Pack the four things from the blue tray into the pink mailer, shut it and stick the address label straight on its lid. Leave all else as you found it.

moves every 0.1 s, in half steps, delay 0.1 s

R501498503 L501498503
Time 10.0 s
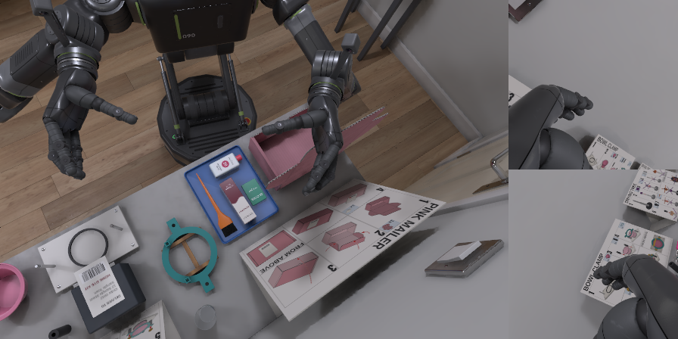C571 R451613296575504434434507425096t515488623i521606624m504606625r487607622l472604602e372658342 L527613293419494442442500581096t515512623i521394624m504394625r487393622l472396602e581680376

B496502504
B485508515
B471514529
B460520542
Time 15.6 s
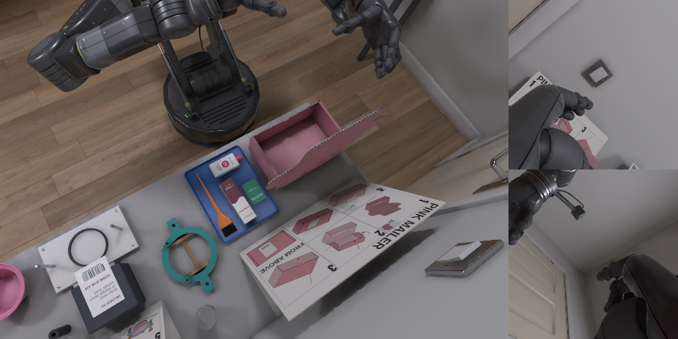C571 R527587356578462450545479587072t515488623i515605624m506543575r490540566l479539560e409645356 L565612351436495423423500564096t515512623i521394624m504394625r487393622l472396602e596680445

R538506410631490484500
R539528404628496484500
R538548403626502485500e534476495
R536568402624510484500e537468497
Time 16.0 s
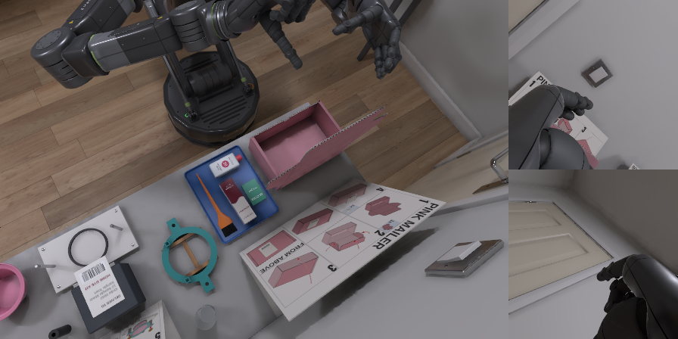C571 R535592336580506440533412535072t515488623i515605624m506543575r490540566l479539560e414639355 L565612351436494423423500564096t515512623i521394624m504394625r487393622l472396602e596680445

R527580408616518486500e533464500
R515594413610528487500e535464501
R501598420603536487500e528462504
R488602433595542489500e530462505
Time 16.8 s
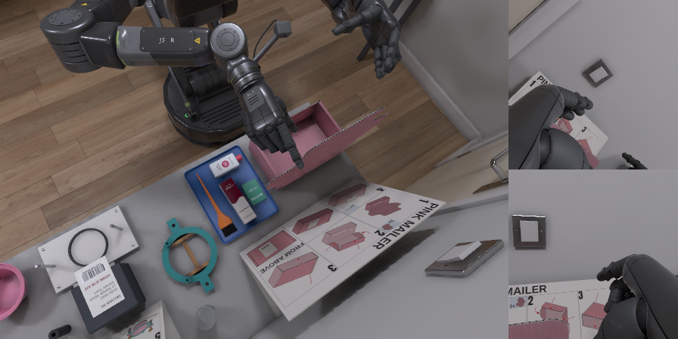C571 R532633305564564458489454412072t515488623i515605624m506543575r490540566l479539560e426626356 L565613351436495423423500564096t515512623i521394624m504394625r487393622l472396602e596680445

R441570484552556497500e522470509
R438562494545554500500e522472509
R438554501538552503500e522474509
R440542505531550503500e521478508
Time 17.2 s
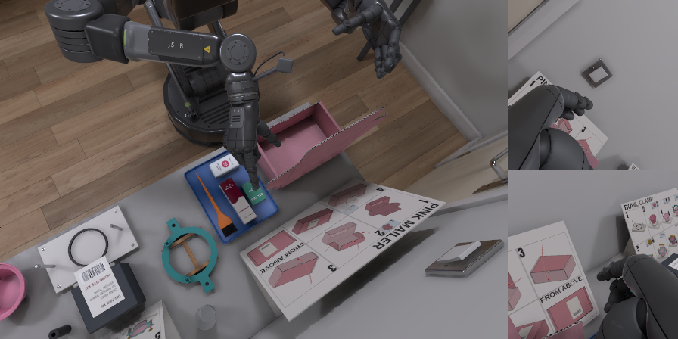C571 R520649302551577461453487413072t515488623i515605624m506543575r490540566l479539560e429620358 L565612351436494423423500564096t515512623i521394624m504394625r487393622l472396602e596680445

R445534508527546503500e518478509
R449528510521540504500e516482508
R455518512517536503500e515484507
R462514511514530504500e514490504
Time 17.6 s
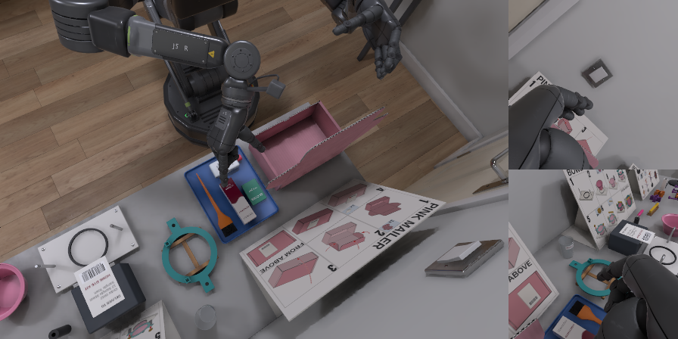C571 R508656304537584461428500431072t515488623i515605624m506543575r490540566l479539560e432616360 L565613351436495423423500564096t515512623i521394624m504394625r487393622l472396602e596680445

R470508510510524504500e511490505
R477506509507518504500
R486502508503510502500
R492498505502504501500
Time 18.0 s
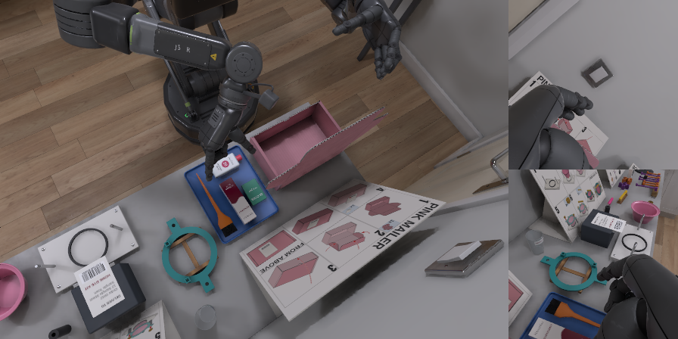C571 R502659306529588462418503443072t515488623i515605624m506543575r490540566l479539560e434614361 L565613351436495423423500564096t515512623i521394624m504394625r487393622l472396602e596680445

R496498502
hold
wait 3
R500496504
hold
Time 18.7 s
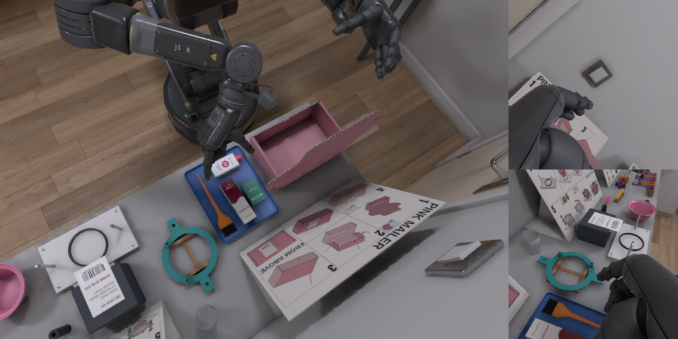C571 R502659306529588462417503444072t515488623i515605624m506543575r490540566l479539560e434614361 L565612351436494423423500564096t515512623i521394624m504394625r487393622l472396602e596680445

hold
hold
R499500502i500498501
R501512498t500506502i500488502
R503532495t500511502i500483502
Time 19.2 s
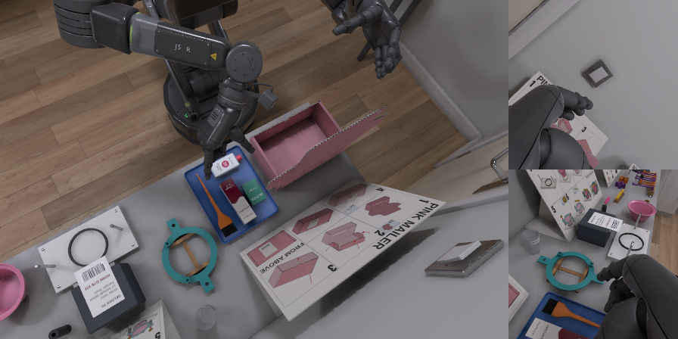C571 R502659306529588462417503444071t515488623i515604624m506543575r490540566l479539560e434614361 L565612351436494423423500564096t515512623i521394624m504394625r487393622l472396602e596680445

R509562486t500511501
R512586481t500511500i500490500e522536483
R513598480500502500500t500509499i500497499e528542482
R513592480t500510500i500497500e529540485
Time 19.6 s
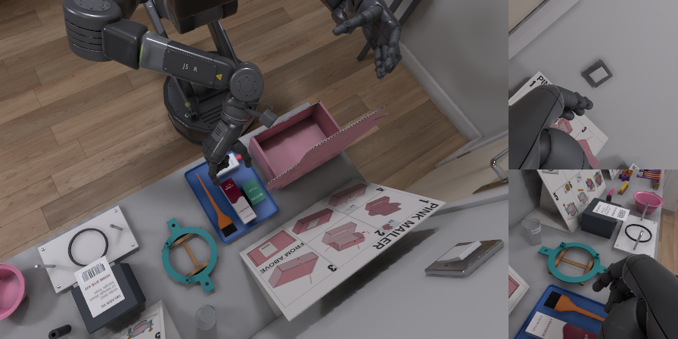C571 R504673303529588462417503444048t515502625i515586626m506543575r490540566l479539560e436619358 L565613351436495423423500564096t515512623i521394624m504394625r487393622l472396602e596680445

R513582480t500504500i500497500
R512572481t500504500
R512562481t500503500i500495500m500500499l500500499
R511554486t500517498i501484498m500500497r500500498l501500498
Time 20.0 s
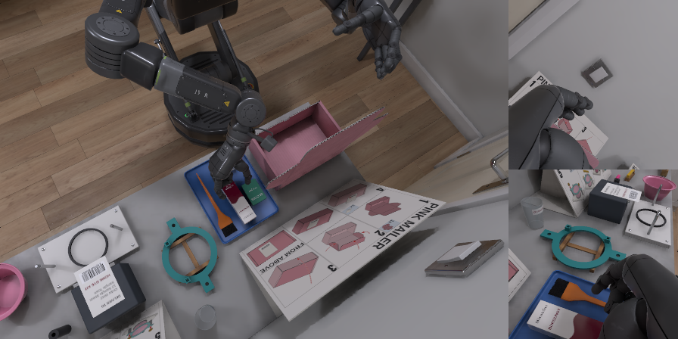C571 R507690298528588462417503445039t515509625i515583626m506543575r490540566l479539560e441627355 L565612351436494423423500564096t515512623i521394624m504394625r487393622l472396602e596680445

R507540488t500502500i500500499m501500500r500499500l501500500
R504526493i500505500m500500501r500500501
R501510498r500500501l500500501
R500500500
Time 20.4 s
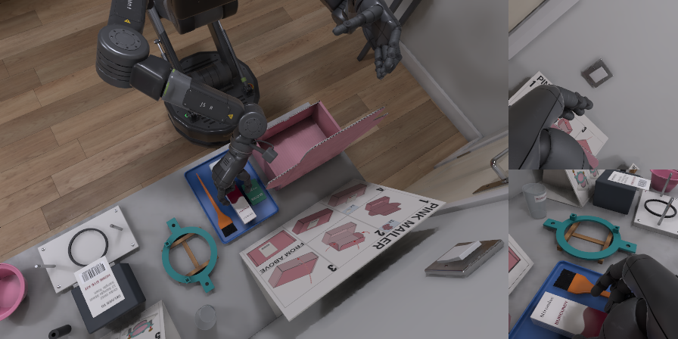C571 R508698296528588462417503445034t515513624i515581625m506543574r490540566l479539560e445633354 L565612351436495423423500564096t515512623i521394624m504394625r487393622l472396602e596680445

hold
R499498502
hold
R499500502t500499500
R499500502
R500504500
R498510499
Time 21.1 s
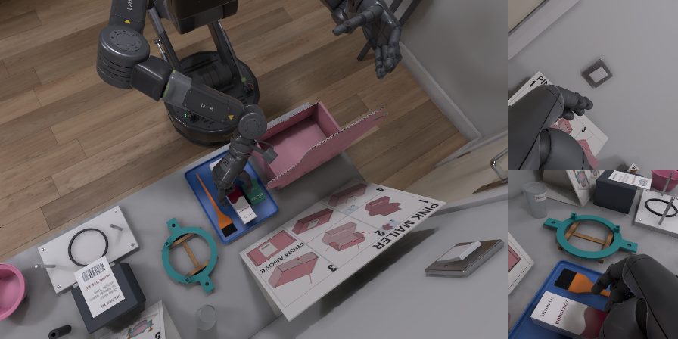C571 R508699296528588462417503445036t515511625i515582625m506543574r490540566l479539560e445634353 L565612351436494423423500564096t515512623i521394624m504394625r487393622l472396602e596680445

R497518501500498500500
R499524502
R499524502
R499520502e502524497
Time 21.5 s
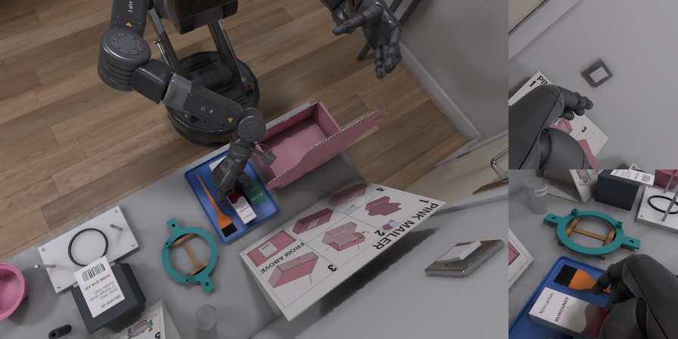C571 R508702295529588462417503444037t515511625i515582625m506543574r490540566l479539560e445636353 L565612351436495423423500564096t515512623i521394624m504394625r487393622l472396602e596680445

R499516502e500526496
R499510502e501516498
R499506502
hold
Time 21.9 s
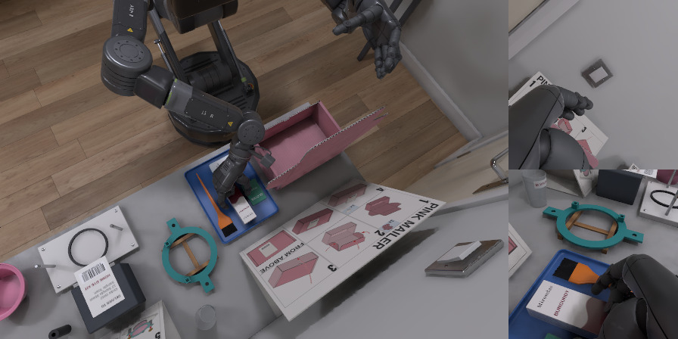C571 R508707295529588462417503444037t515511625i515582625m506543574r490540566l479539560e445640352 L565613351436495423423500564096t515512623i521394624m504394625r487393622l472396602e596680445

R498500503
hold
hold
Rt499503500i500497500
Rt499505500i500495500
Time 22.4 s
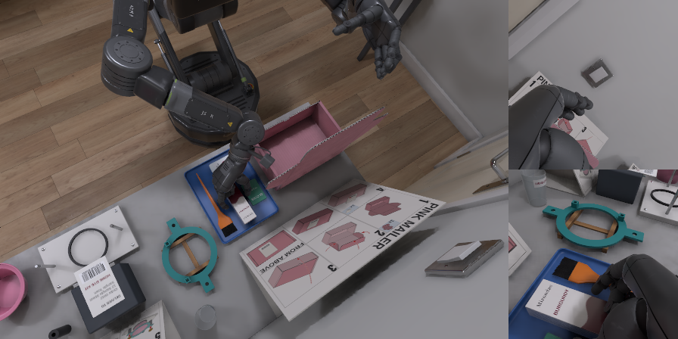C571 R508707295529588462417503444037t516511625i515582625m506543574r490540566l479539560e445640352 L565612351436495423423500564096t515512623i521394624m504394625r487393622l472396602e596679445

hold
Rt500504500i500495500
Rt500504500i500495500
Ri500495500
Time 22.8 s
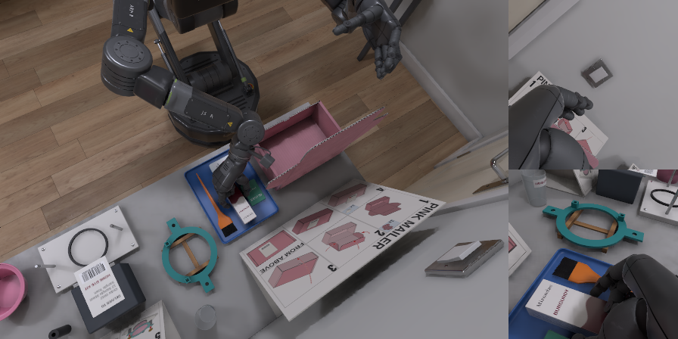C571 R508707295529588462417503444029t516516625i515576625m506543574r490540566l479539560e445640352 L565612351436494423423500564096t515512623i521394624m504394625r487393622l472396602e596679445

Rt499504500i500495500
Rt499504500i500495500
Rt499505500i500495500
Rt499501500i500499500
Rt500510498i501491498m500500499r500500498l500501498
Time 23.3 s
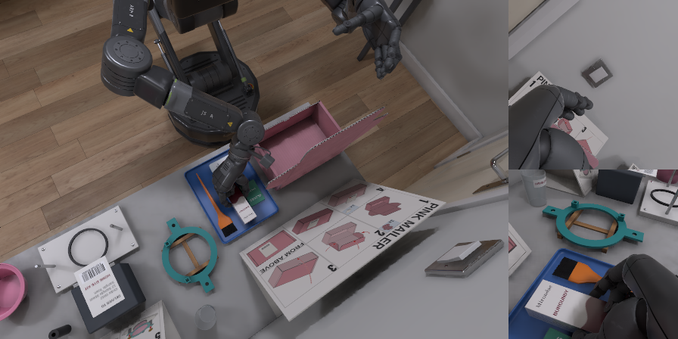C571 R508707295529588462417503444023t516519625i515571626m506543574r490540566l479539560e445640352 L565612351436494423423500564096t515512623i521394624m504394625r487393622l472396602e596679445

Rt500518496i502483495m500500497r500500497l501500497
Rt501524494i503477493r500500497l501500497
Rt500515496i501485496m500500497r500500497l501500497
Rt500509498i501491498m500500497r500500497
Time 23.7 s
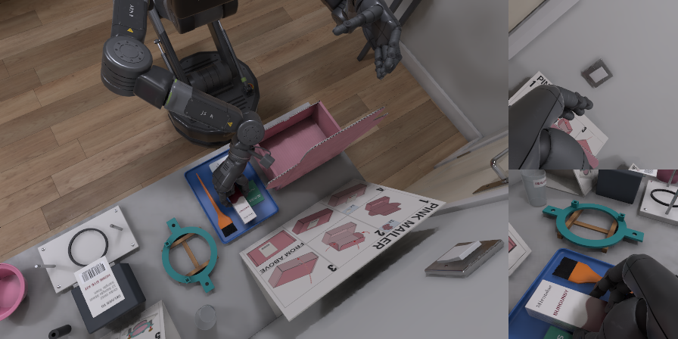C571 R508707295529588462417503444020t516521624i516570625m506543572r490540563l479539557e445640352 L565612351436494423423500564096t515512623i521394624m504394625r487393622l472396602e596679445

Rm500500497r500500497l500500498
Ri501491498m500500497r500500497l500500498
Rm500500497l500500498
R500496500m500500497r500501497l500501498
R500492500
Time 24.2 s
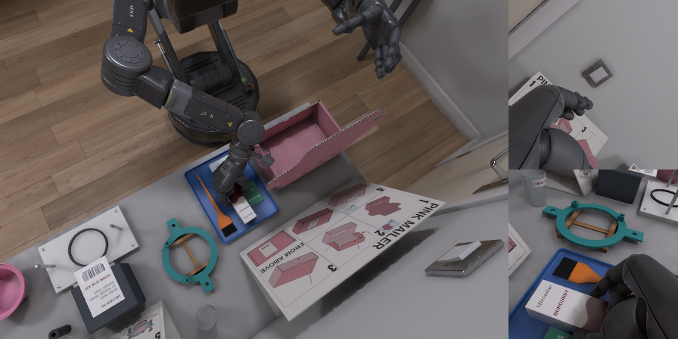C571 R508707295529588462417503444021t516520624i515570625m506543567r491540559l479539554e445640352 L565612351436494423423500564096t515512623i521394624m504394625r487393622l472396602e596679445

R497484505m500500497l500501498
R494472510m500501498r499501499
R487460520500496500500
R480448535500490500500
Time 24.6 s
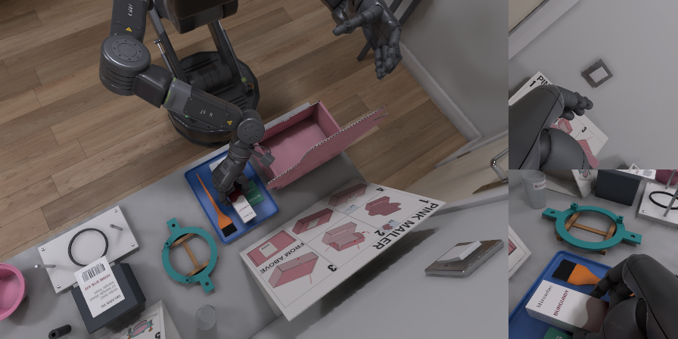C571 R508704296529588462417503444022t516520624i515570625m506544564r490541557l479540552e444638353 L565613351436494423423500564096t515512623i521394624m504394625r487393622l472396602e596679445

R483438546500482500500m500501499r500501499l500501499e449462506
R493428552500474500500t500511498i501490498e451456509
R509426553500468500500t501513498i502487497r500501499e459456512
R522430552500462500500t501515497i502485496
